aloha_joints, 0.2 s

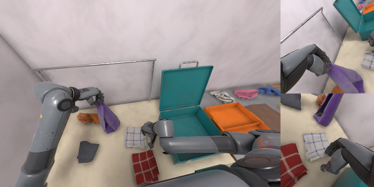R joints 18 65 -69 140 15 -64 54, 345 -104 73, -15 -9 -99, 85 50 -17, 40, tips 17 18 124, 26 75 125, 6 75 125, -15 75 121. L joints 12 29 -7 136 46 -90 -1, 497 154 276, 11 -9 -99, -74 66 -15, 0, tips 17 -42 121, 24 -56 124, 6 -58 124, -13 -53 121. Torso joints 725. Base. Head -10 45. Camera 130 -14 682, 70 -12 -71, -17 -98 0
[0.208, 0.514, -0.118, 2.372, 0.809, -1.564, -0.014, 0.00, 0.017, -0.042, 0.121, 0.024, -0.056, 0.124, 0.006, -0.058, 0.124, -0.013, -0.053, 0.121, 0.310, 1.132, -1.196, 2.447, 0.255, -1.123, 0.949, 0.42, 0.017, 0.018, 0.124, 0.026, 0.075, 0.125, 0.006, 0.075, 0.125, -0.015, 0.075, 0.121, 0.725, 0.000, 0.000, 0.000, -0.174, 0.786]

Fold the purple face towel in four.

[0.208, 0.514, -0.118, 2.372, 0.809, -1.564, -0.014, 0.00, 0.019, -0.053, 0.117, 0.023, -0.049, 0.121, 0.006, -0.054, 0.122, -0.013, -0.053, 0.121, 0.310, 1.132, -1.197, 2.447, 0.255, -1.123, 0.949, 0.42, 0.017, 0.018, 0.124, 0.026, 0.075, 0.125, 0.006, 0.075, 0.125, -0.015, 0.075, 0.121, 0.725, 0.000, 0.000, 0.000, -0.173, 0.786]
